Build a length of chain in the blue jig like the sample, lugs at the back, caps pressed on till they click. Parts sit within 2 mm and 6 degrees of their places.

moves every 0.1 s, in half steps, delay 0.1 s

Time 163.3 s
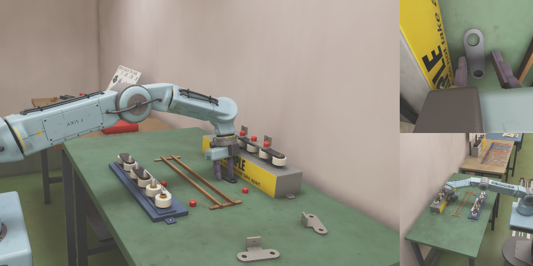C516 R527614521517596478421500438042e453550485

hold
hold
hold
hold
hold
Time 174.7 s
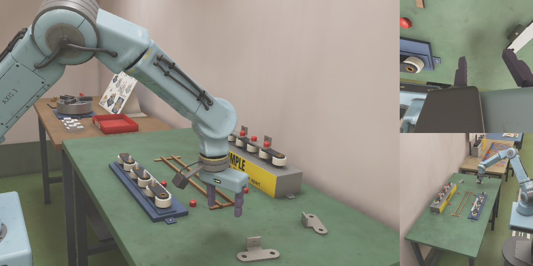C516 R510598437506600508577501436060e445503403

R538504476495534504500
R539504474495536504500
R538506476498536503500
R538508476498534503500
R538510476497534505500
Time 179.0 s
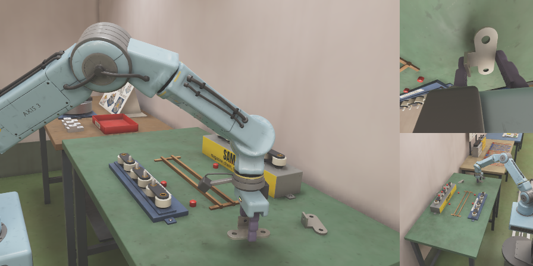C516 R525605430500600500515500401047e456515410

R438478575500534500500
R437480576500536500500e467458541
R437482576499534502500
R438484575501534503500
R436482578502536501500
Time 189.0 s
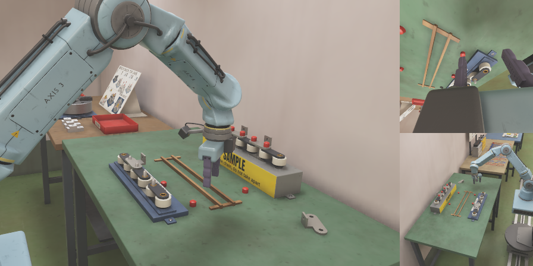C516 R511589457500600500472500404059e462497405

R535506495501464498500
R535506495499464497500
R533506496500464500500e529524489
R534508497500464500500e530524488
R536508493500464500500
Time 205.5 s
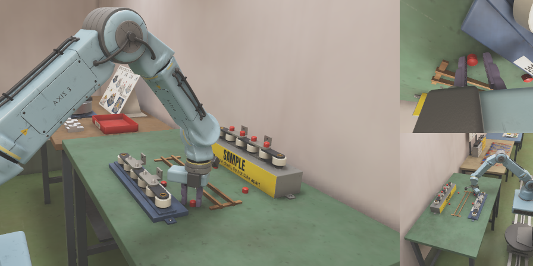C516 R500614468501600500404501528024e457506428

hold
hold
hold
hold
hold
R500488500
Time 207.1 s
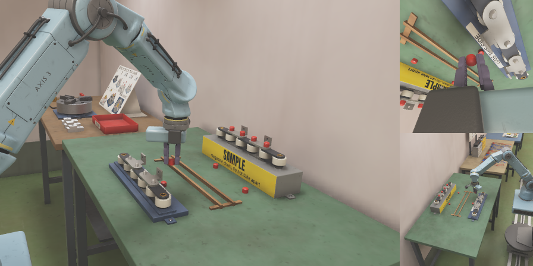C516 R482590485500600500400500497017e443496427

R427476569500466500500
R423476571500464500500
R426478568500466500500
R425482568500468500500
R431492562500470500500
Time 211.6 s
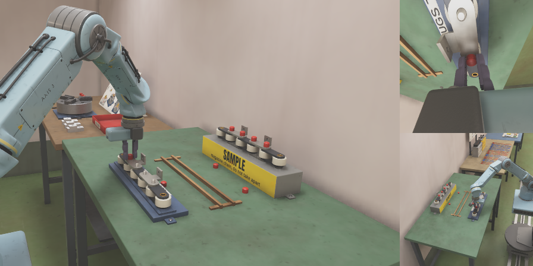C516 R451600514500600500413500451017e434507445

hold
hold
R499500502
R502502504
R504498505
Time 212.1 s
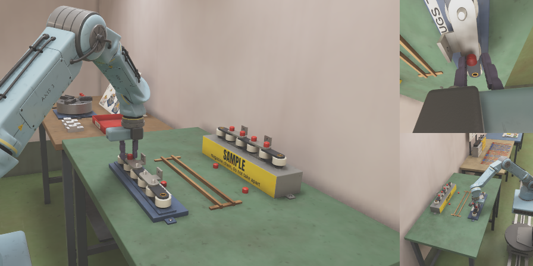C516 R451600514500600500413500451026e434507445

R503486502
R503474499
R506464497500498500500
R522462494500494500503
R547472491499488497500
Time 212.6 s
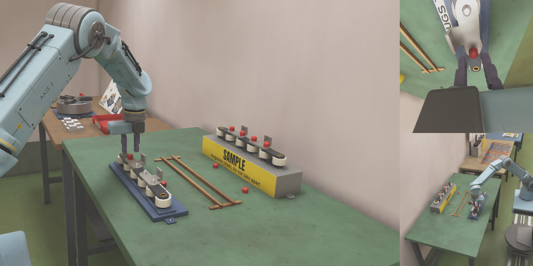C516 R452594514500600500413500450026e434505444

R571486486498480496500
R585500482497472498500
R590508481497466498500
R593512480498466496500
R593514480498466496500
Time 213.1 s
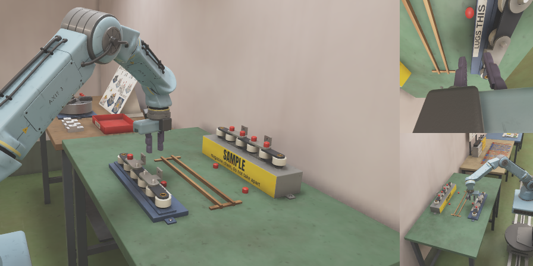C516 R473592509503600498428500431029e443507441

R596514480496466495500
R592516482496466495500
R592514482499466495500
R593514480499466495500
R593514480499466495500
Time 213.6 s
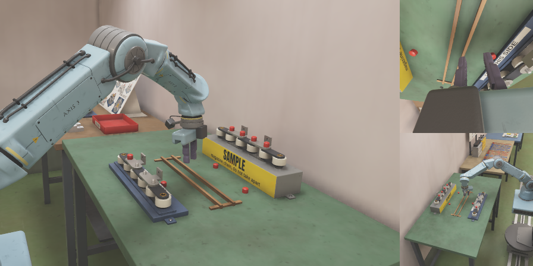C516 R499596504507600497454500411029e455515439

R592516482499466495500e551542488
R592516482499466495500
R595518481499466495500
R588520484500468496500
R576524485500472496500
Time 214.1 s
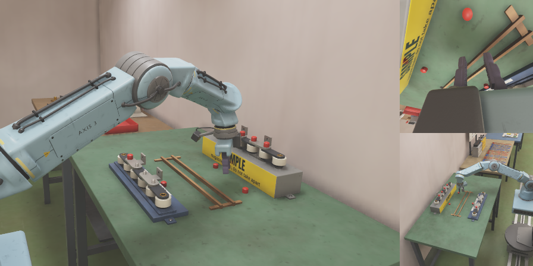C516 R524600499512599498485500401029e469528437

R561532487500480496500
R539532493499490497500
R520526498
R507518500
R500510500
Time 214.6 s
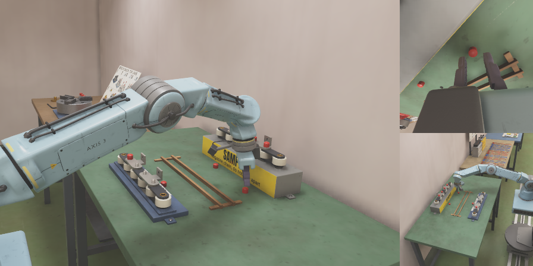C516 R536608497514599499498500400029e476540437

hold
hold
hold
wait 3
R498506499
R499512497502500501500
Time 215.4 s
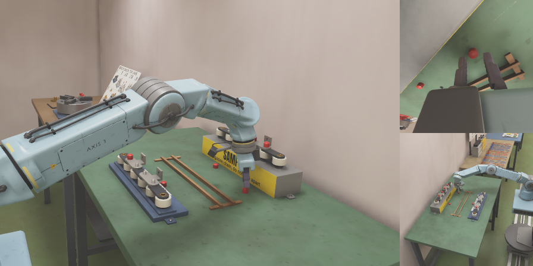C516 R536609497514599500498500400029e476540437

R499518497
R501522498
R500520500
R500514500
R500506500
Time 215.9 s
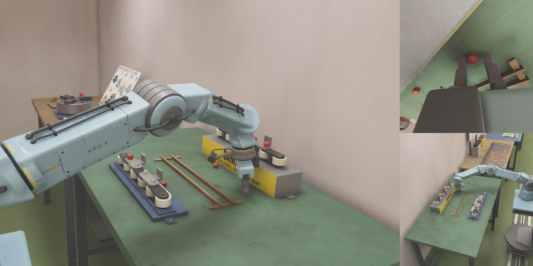C516 R536614496514599500498501400029e477542437

hold
hold
R500500500500500500471
hold
hold
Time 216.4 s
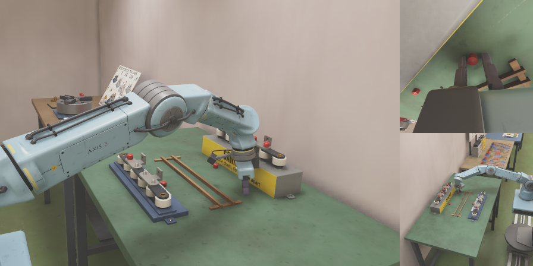C516 R536614496514599500498501400021e477542437

hold
hold
hold
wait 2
R497490501
R493478500
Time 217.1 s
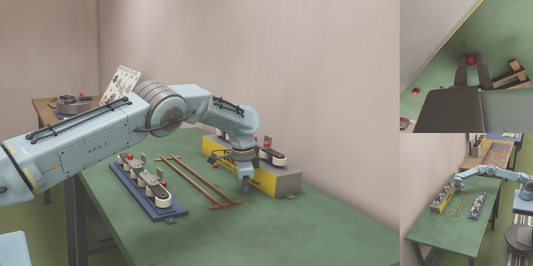C516 R536614496514599500498501400017e477542437

R474466501500508500500
R452462502500516500500
R433464503500524500500
R422468503499532502500
R416474504499534502500
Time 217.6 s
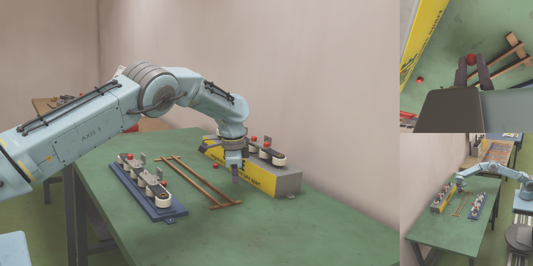C516 R526606497514599499487501401017e471530436

R415478503499534502500e456446500
R413480502500536500500e455450501
R416480501500534500500e453454505
R415480503499534502500e450458506
R414480505499536502500e450462506
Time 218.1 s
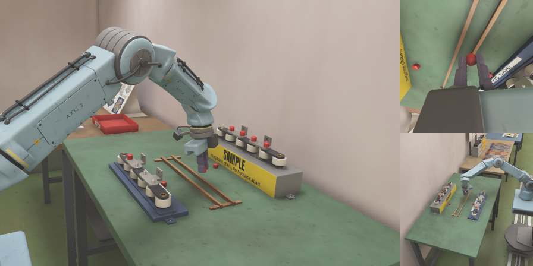C516 R503600497513599495455501411017e458515436

R415480503499534502500
R415480503499534502500
R415480503500534500500
R415482503500534500500
R417486502499534502500
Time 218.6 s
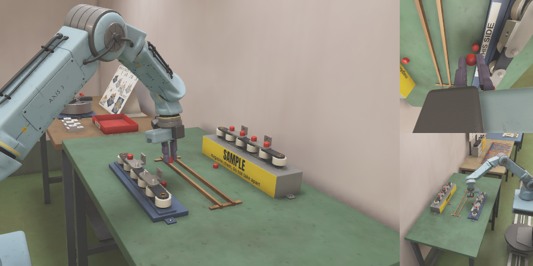C516 R480594498510599491428501430017e444505437

R419490503499532502500
R433500503500522500500
R445508503500514500500
R467514501499508502500
R486516501
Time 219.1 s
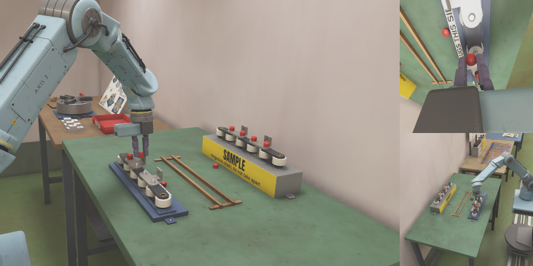C516 R460593499508599488413501450017e433500439

R497512501
hold
hold
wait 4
R500502500
R502506501498500499500
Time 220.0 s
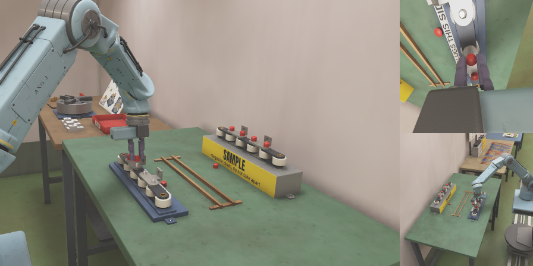C516 R458595499507599488413500451017e433501440

R502510501
R502510501
R500510500
R500512500
R500512500
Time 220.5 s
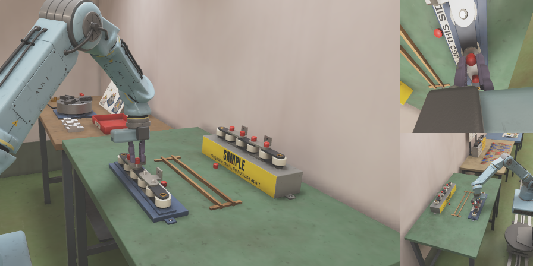C516 R458597499507599487413500451017e433502441

R500512500
R500510500
R500512500
R500514500
hold
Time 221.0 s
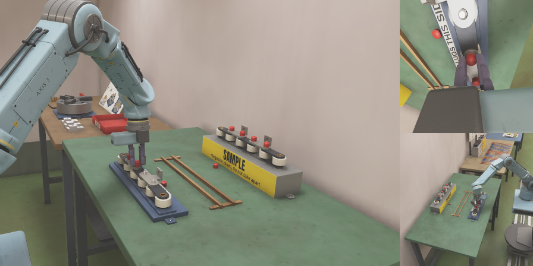C516 R458599499507599487413500451017e433503442

R500510500
R500506500
R500504500
hold
hold
R500500500
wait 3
R500500500500500500514
R500500500500500500509
hold
hold
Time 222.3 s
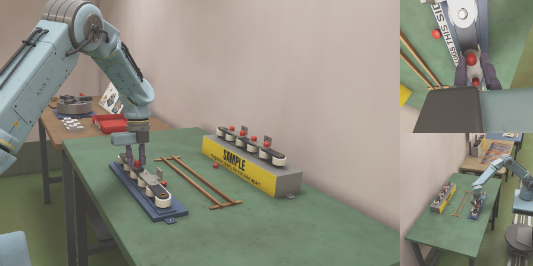C516 R458599500507599487413500451026e433503441

R500500500
R503500502
R505496503
R504486500
R503474499500496500500
R504468500500486500500
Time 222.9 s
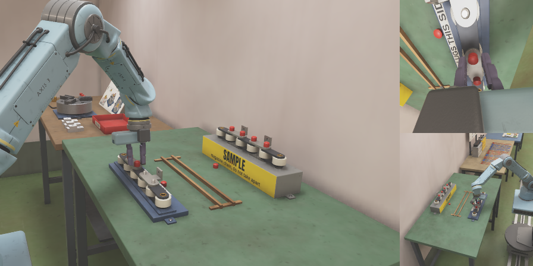C516 R459598500507599487413500451026e433502441

R506474501502478501503
R511484502502474501500
R513494501502470501500
R516502500503468502500
R519504499503466502500
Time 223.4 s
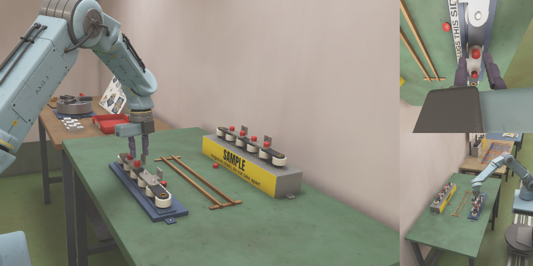C516 R461592500509599490425500434029e434500438

R516508500501464503500
R516510500501462503500
R516512500502462504500
R516510500502462504500
R515512502501464503500
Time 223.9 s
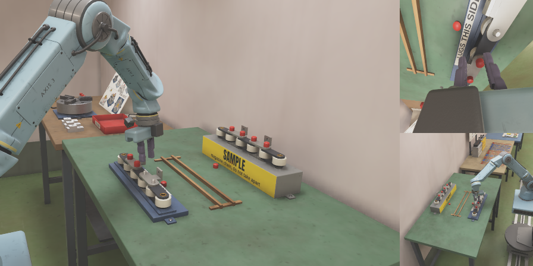C516 R466595500508600495452500413029e440501436

R516512500502464501500
R516512500502464504500
R514512499501462503500
R514514499501462503500
R512514500501462503500e531514490
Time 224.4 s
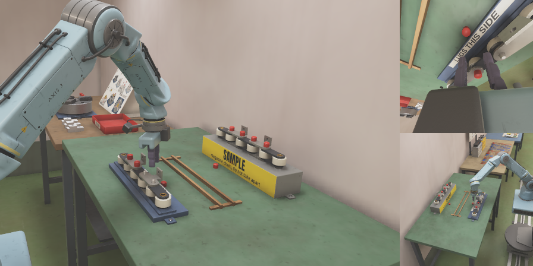C516 R470598500506600499485500401029e446503434

R513514501500464504500
R512514500500464504500
R510514499501464503500
R510516499499464502500
R510518499498466503500
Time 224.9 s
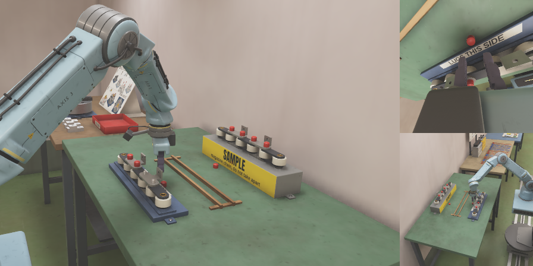C516 R473602500503600501521500402029e453507433

R504518500498466503500
R504516500499472502500
R504516500499480502500
R503518499500490500500
R500518500
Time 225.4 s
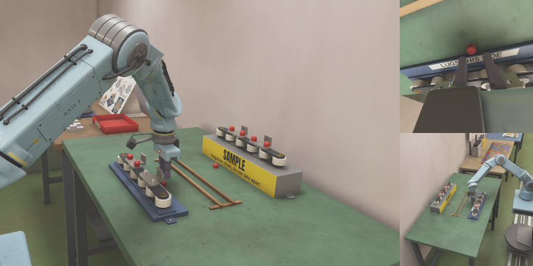C516 R475607500500600499547499412029e458511433

hold
R500504500500500500500
hold
R500500500
hold
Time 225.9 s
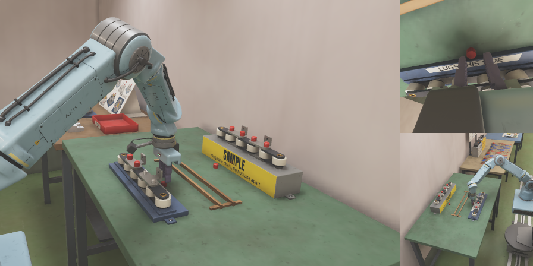C516 R475609500500600499548499412029e458513434

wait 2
R497510501502500501500
R497522501
R498526499
R498520499
R500512500
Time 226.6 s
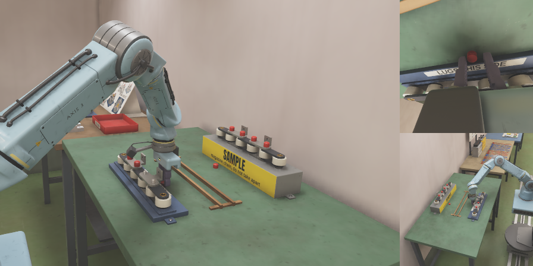C516 R475613500500600500548500412029e459514435

hold
hold
R500500500500500500471
hold
hold
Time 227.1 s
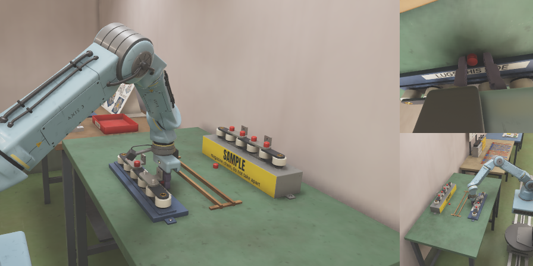C516 R475614500500600500548500412026e460515435

hold
hold
hold
hold
hold
R500488500
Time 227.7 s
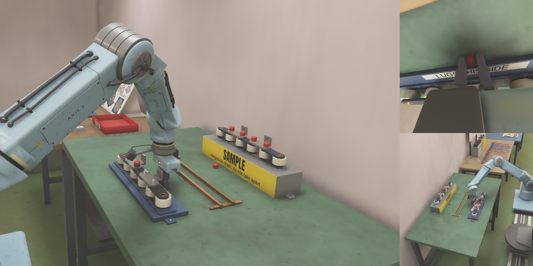C516 R475614500500600500548500412017e460515435

R498474499500498500500
R498462499500492500500
R498460496500484500500
R496464495500474500500
R495474492500466500500
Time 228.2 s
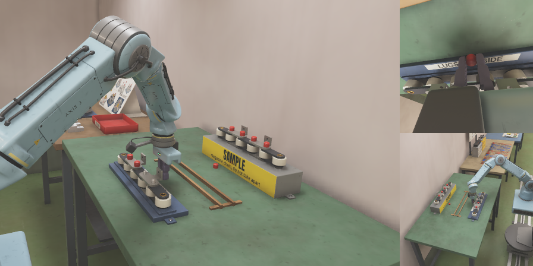C516 R475607500500600500554500416017e458511433

R493480491500462500500
R493482489500462500500e508492482
R490484489500464500500e508492482
R493486489500464500500
R491484488500464500500
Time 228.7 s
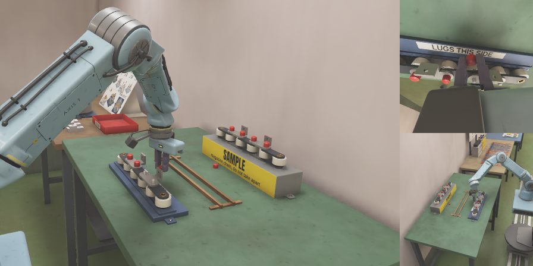C516 R473601497500600500579500438017e459508428

R489484487500464500500
R489486487500464500500
R489488487500464500500
R489488487500464500500
R488488486500462500500
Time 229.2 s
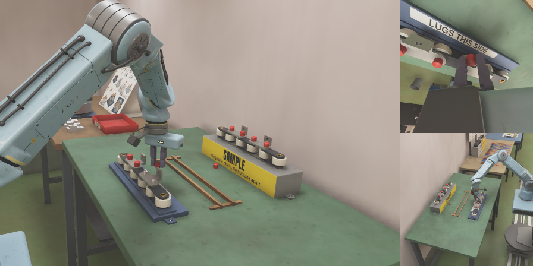C516 R470597494499600500595501469017e459505423

R488488486500464500500
R489488484500464500500
R489490484500464500500
R489490484500464500500
R488490486500464500500
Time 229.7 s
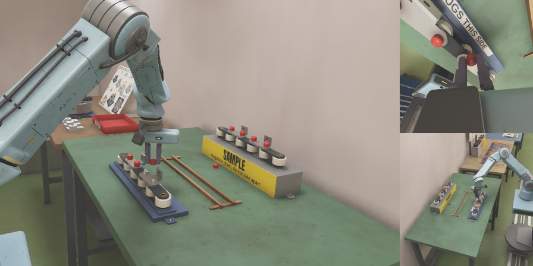C516 R467594489499600500600501504017e459502419

R488490486501464498500
R489494484500464500500e506494482
R489498484500466500500e509498484
R489504487500472500500
R492508490500478500500
